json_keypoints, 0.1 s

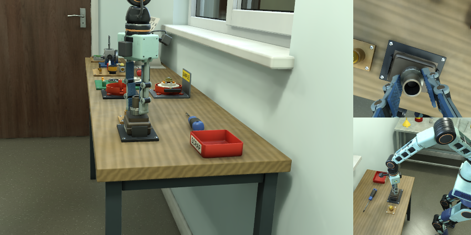R 493 247 883, 1 0 -100, 71 -70 0, 39. Base. Camera 587 -805 1139, 1 96 -26, 100 0 4
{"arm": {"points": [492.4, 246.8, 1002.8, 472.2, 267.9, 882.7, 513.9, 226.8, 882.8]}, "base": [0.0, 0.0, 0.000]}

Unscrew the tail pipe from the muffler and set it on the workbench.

{"arm": {"points": [492.9, 246.6, 1002.7, 471.3, 253.3, 882.5, 516.1, 239.2, 882.8]}, "base": [-0.1, 0.0, 0.000]}
